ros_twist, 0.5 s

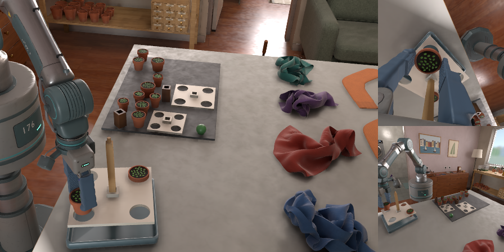R 537 -340 986, -7 4 -100, -80 59 8, 54. Base. Camera 960 -966 1679, -21 79 -57, 96 29 5

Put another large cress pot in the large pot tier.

twist: {linear: {x: 0.001, y: -0.004, z: -0.081}, angular: {x: 0.00, y: 0.00, z: 0.00}}
gripper: {position: 0.043}
cmd_vel: {linear: {x: 0.000, y: 0.000}, angular: {z: 0.000}}
